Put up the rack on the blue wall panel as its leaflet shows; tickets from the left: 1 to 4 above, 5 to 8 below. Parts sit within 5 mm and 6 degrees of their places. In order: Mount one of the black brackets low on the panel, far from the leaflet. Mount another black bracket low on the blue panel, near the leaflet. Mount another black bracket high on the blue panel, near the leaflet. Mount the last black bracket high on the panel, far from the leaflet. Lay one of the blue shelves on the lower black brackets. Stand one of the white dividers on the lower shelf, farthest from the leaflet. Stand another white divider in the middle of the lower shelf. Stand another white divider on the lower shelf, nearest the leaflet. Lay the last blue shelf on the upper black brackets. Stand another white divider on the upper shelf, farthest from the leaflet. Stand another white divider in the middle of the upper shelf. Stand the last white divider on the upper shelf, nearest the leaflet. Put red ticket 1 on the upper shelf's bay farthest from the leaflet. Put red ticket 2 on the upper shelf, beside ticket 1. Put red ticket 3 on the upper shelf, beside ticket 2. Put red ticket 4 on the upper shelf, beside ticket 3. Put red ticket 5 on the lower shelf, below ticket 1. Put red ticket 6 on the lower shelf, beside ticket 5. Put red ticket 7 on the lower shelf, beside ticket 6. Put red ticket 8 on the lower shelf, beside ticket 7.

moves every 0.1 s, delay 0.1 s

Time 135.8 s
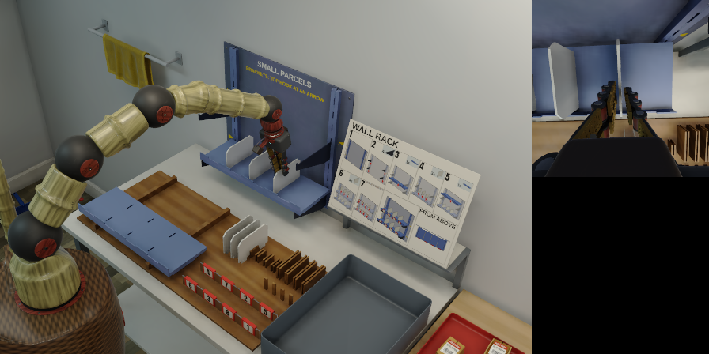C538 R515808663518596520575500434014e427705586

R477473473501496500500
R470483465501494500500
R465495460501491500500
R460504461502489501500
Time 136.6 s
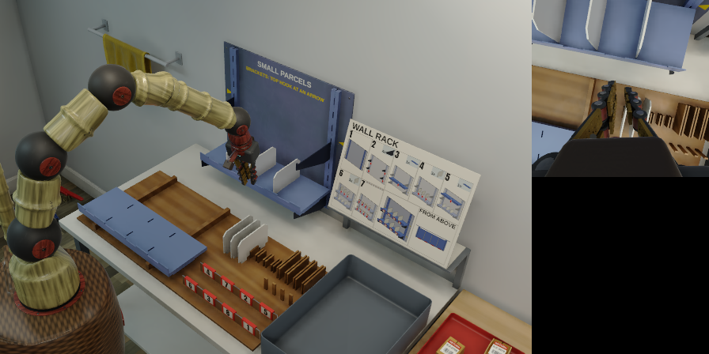C538 R486802640512595530590503457014e408681566

R446510488503481501500
R447511488503481502500
R447510488504481502500
R446510489504480501500
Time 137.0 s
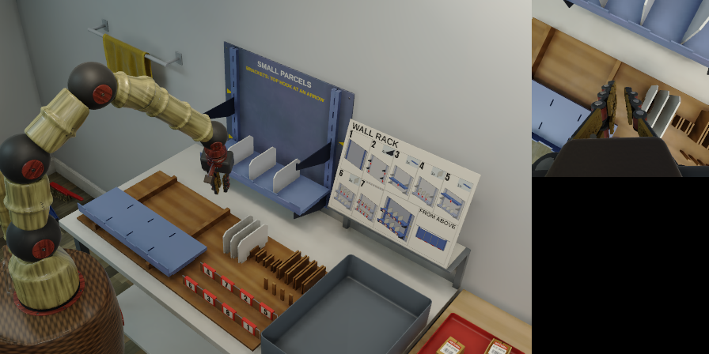C538 R464808635502593536598504483014e399677560

R445510489504480501500
R445510489504480501500
R446510488504481501500
R446510488504481501500
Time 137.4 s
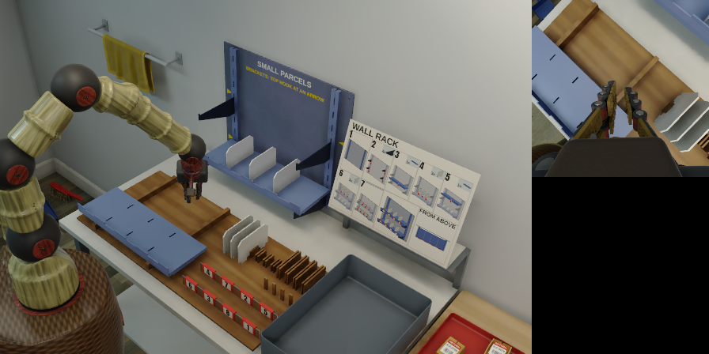C538 R441813631491591541599504512014e391676555

R446510488504480501500
R447510488504480501500
R447510488503480502500
R446510488503480502500
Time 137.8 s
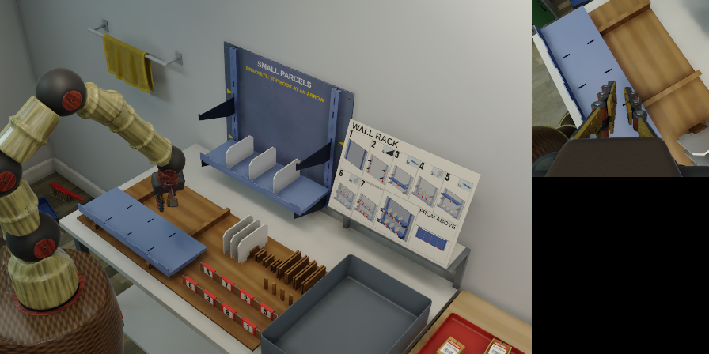C538 R419818626479589541592503539014e384676552

R446510488504481501500
R446510488504481501500
R447511488504481501500
R455515489504483501500
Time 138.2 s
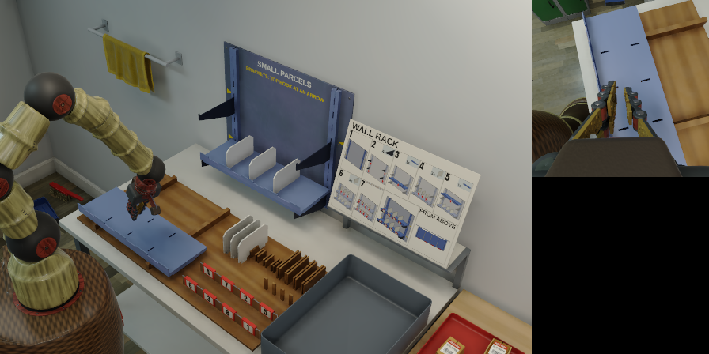C538 R396823622467587538578502563014e378678550

R464520491503487501500e501511510
R479522495502492501500
R491520497
R498511498
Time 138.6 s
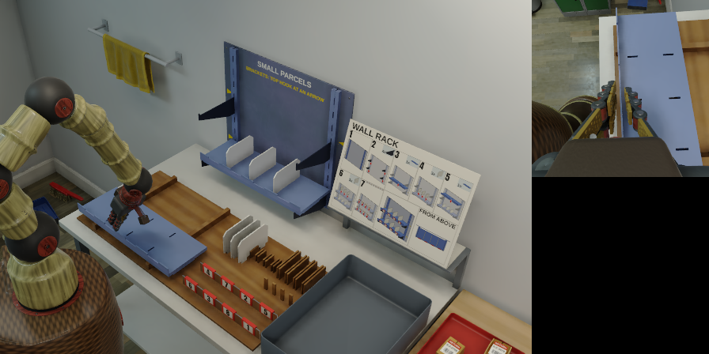C538 R383832619461585535566500575014e377682552

R499502498500500500500
R500498499
hold
hold
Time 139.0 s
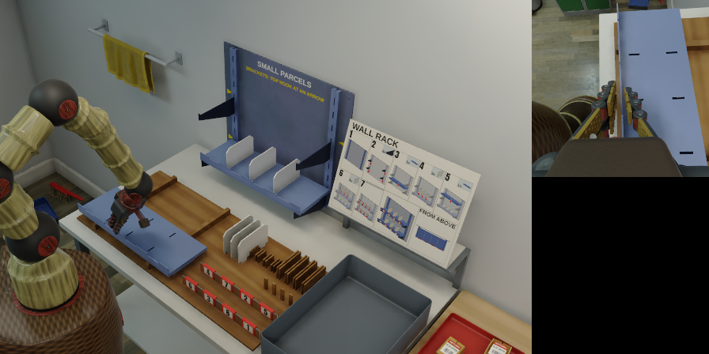C538 R383834619461585535566500575014e378684554

hold
hold
R499498500
hold
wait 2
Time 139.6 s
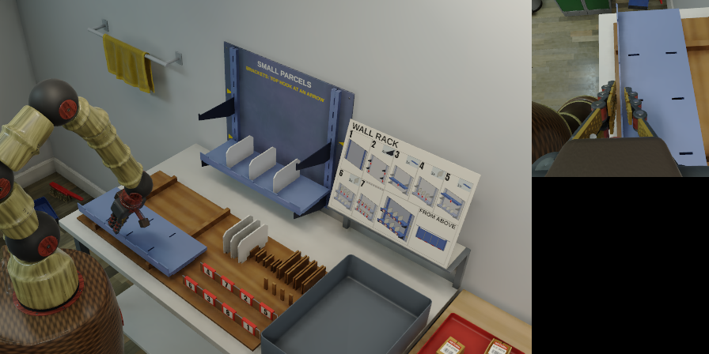C538 R383834619461585535566500575014e378684554

R500507498
R500516498
R500520498
R500518499
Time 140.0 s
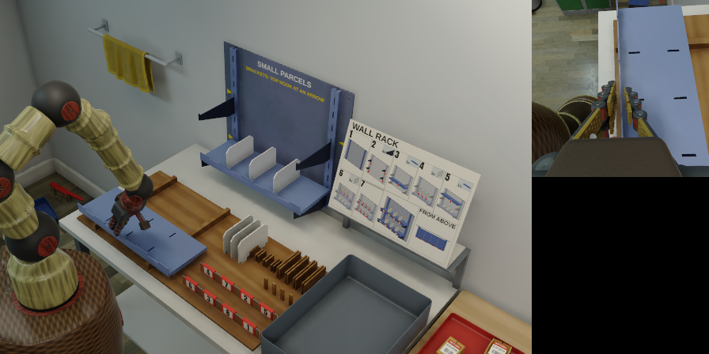C538 R383837619461585535566500575014e379687556

R499512498
R499507498
hold
R500500499
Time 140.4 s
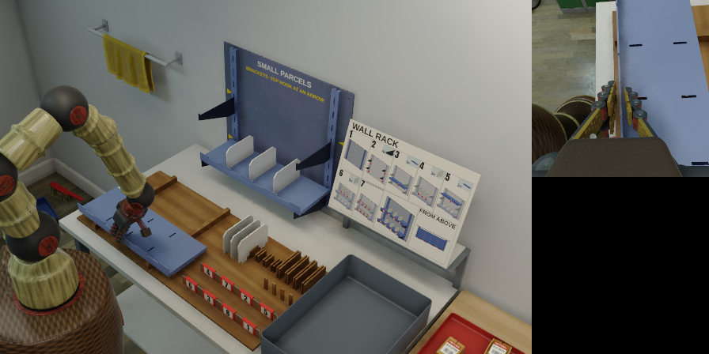C538 R383843619460585535566500575014e381691558

hold
R500498499500500500486
hold
hold
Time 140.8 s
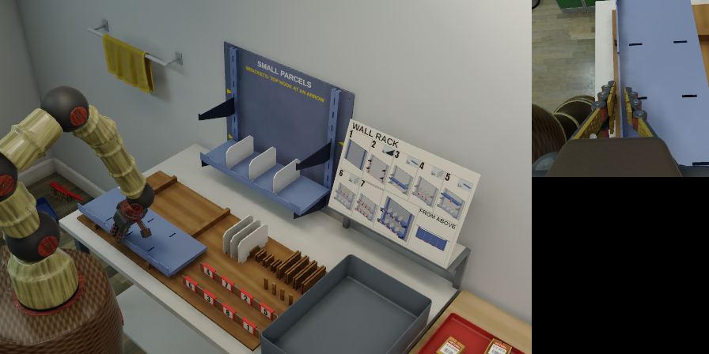C538 R383844619461585535566500575014e382692558

R499499499
hold
hold
hold
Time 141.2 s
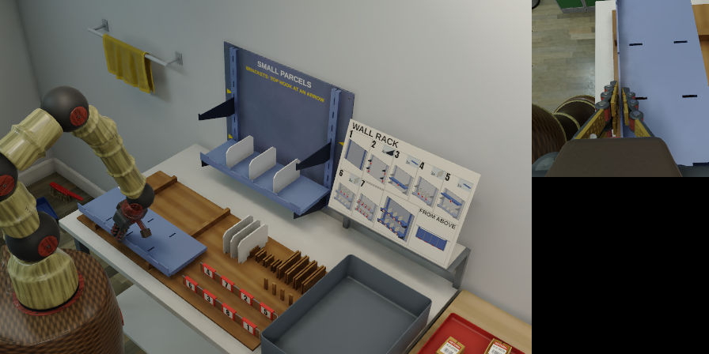C538 R383844619460585535566500575003e382692559

hold
hold
hold
R500491499
R500483499
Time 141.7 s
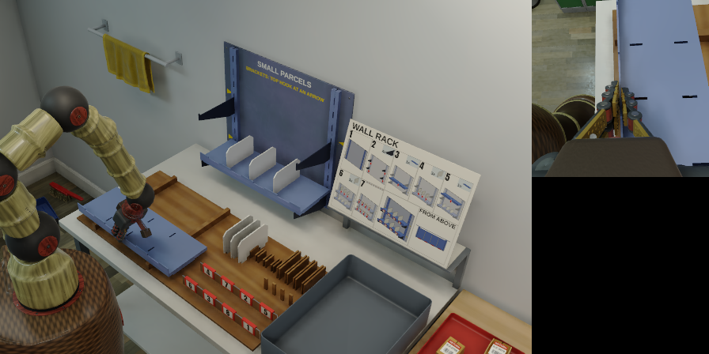C538 R383844619460585535566500575003e382692558

R500476499501500500500
R500472499
R505460500
R511452502
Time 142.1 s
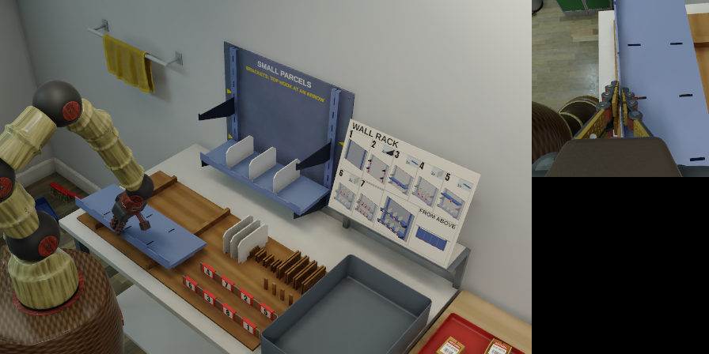C538 R383835619460585534566501575004e379686555

R523452505502500498500
R533457507
R540460509503500499500
R542461509503500498500
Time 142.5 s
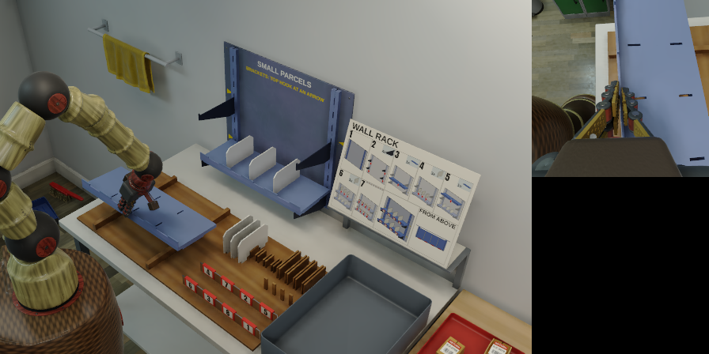C538 R394816621461585535567500575004e376677548

R541461508
R540459508
R540459508503501498500
R541460508503501497500
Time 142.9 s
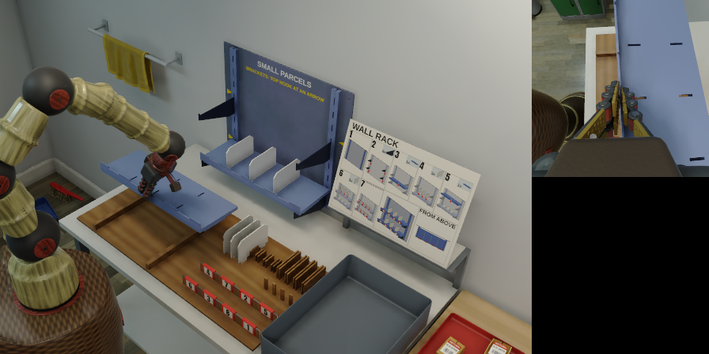C538 R410801625462585536567499575004e378673547

R541460508503500497500
R541460508
R541460508503501498500
R540461508503501497500
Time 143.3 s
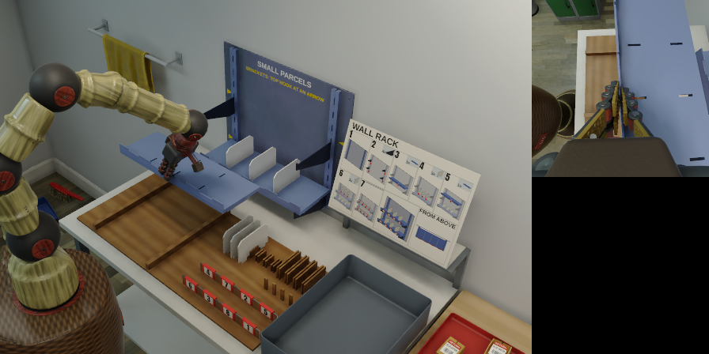C538 R428785628463585537567497574004e383671547

R540461508
R540463510
R540468514503501498500
R539475520
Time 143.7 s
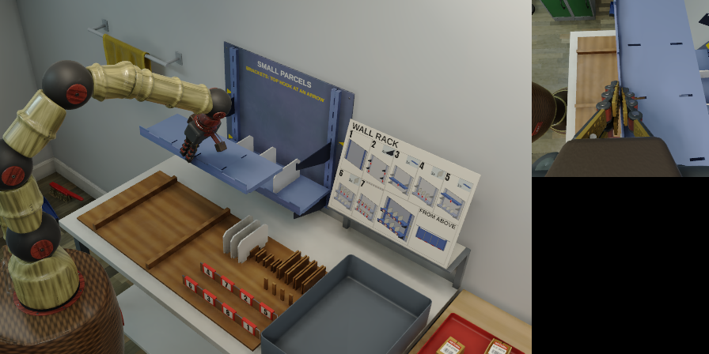C538 R445771632464585538567495574004e389671550

R536482524
R533488528502500498500
R531493531
R529496532
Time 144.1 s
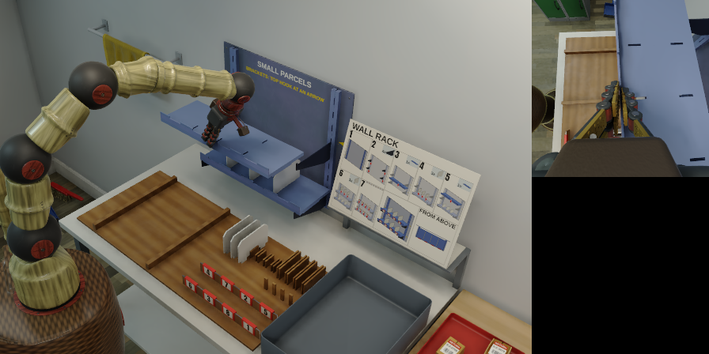C538 R460765644465585539567494574003e400675557

R529498532
R529498532
R530497533
R529497532
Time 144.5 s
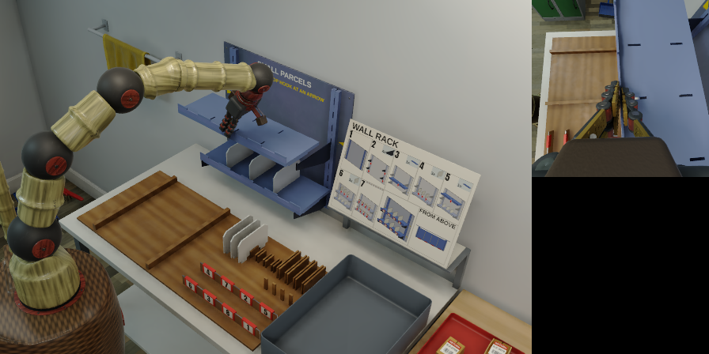C538 R473765658465585538567494574004e412684568

R525499528
R521502523
R514506515
R507508507
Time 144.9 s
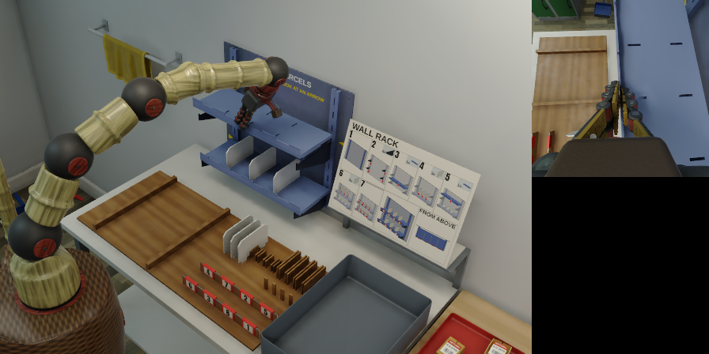C538 R483767670465585539567494574004e423696578

R502505501
hold
hold
R499497498502500498500
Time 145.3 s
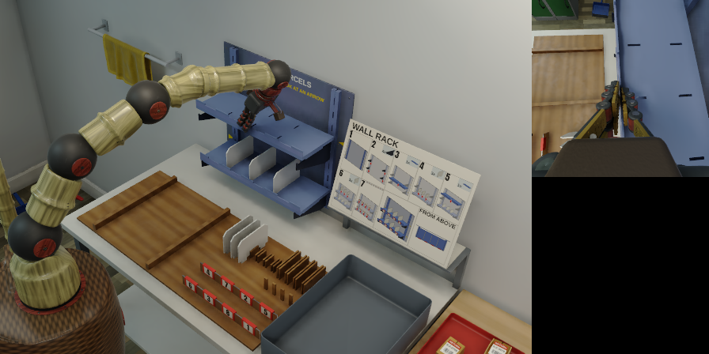C538 R485770671466585540568493573004e425699580

hold
hold
R500496498
hold
R500498498502500498500
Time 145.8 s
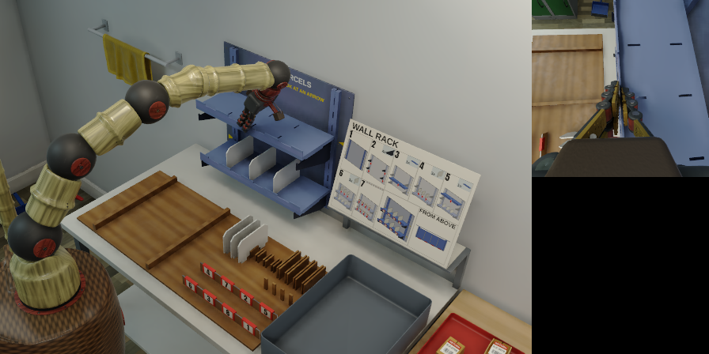C538 R485770671466585540568493573004e424698579

R500500500503500498500
R500502500
R501503500
R501505499
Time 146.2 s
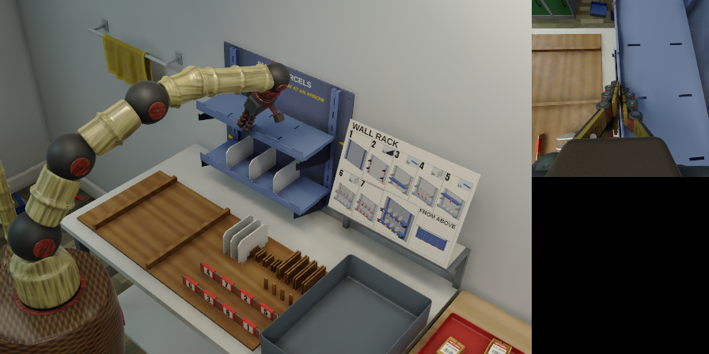C538 R485772672467585541567491573004e424699579

R500505498
R499504498
R499503498
R499502498
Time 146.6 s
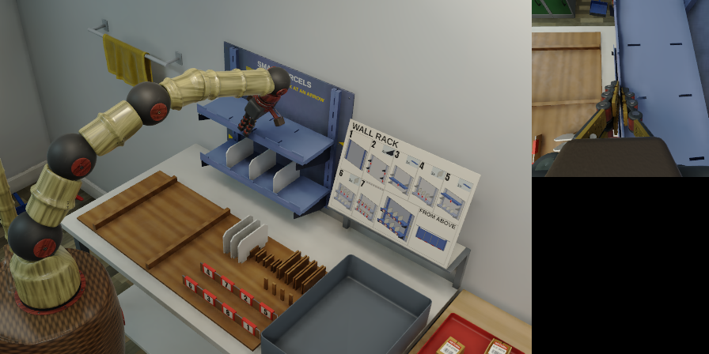C538 R485775672467585541567491573004e425700580

hold
hold
R499501498500500500510
R499501498500500500508
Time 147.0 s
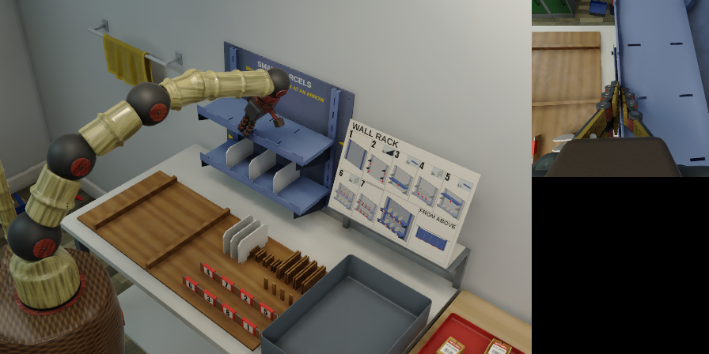C538 R485776672467585541568491573003e425700580

hold
hold
hold
hold
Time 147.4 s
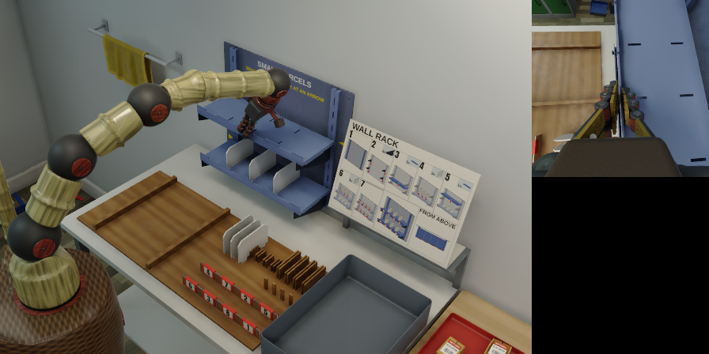C538 R485776672466585541567491573011e425701580

hold
hold
hold
hold
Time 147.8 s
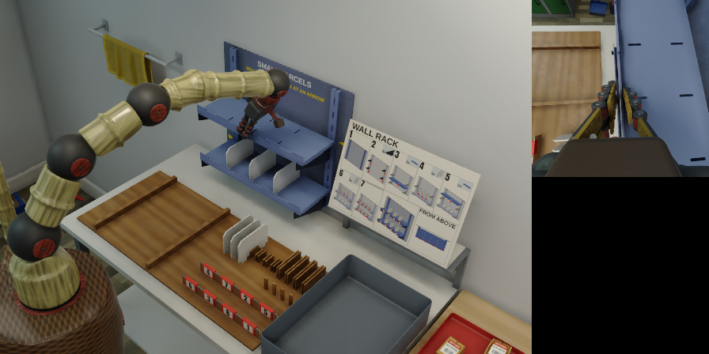C538 R485776672467585541568491573013e425700580

R499487499
R498476497500501500500
R491471489499504500500
R481476478498507500500
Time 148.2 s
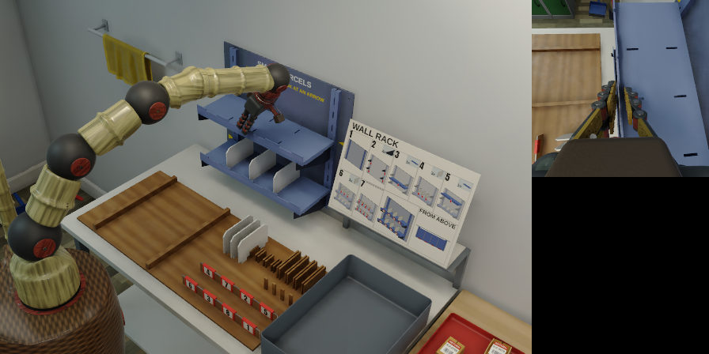C538 R485771672467585541568491572014e424699579

R472486467498512500500
R467497460497515501500
R468507458496517501500
R475511460495517501500
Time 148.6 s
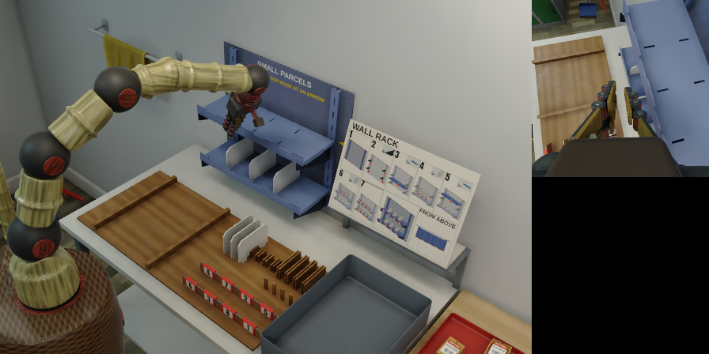C538 R473767658475586544581493559014e411683568

R486516465495518501500
R497518469495518502500
R505521473495518502500
R510522475495519501500
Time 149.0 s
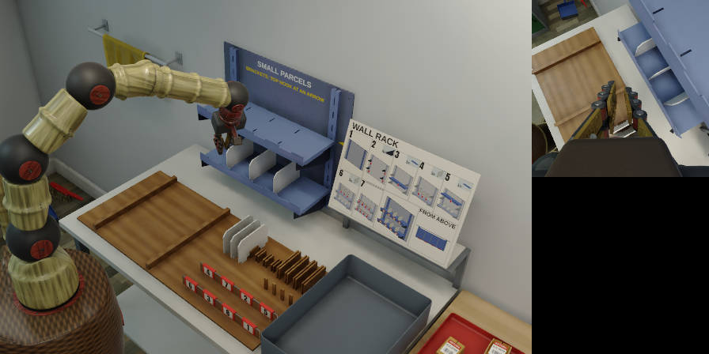C538 R468775644485588545593498535014e399676558

R511522476496519501500
R510523475496519501500
R511523475495519501500
R512522475495519500500
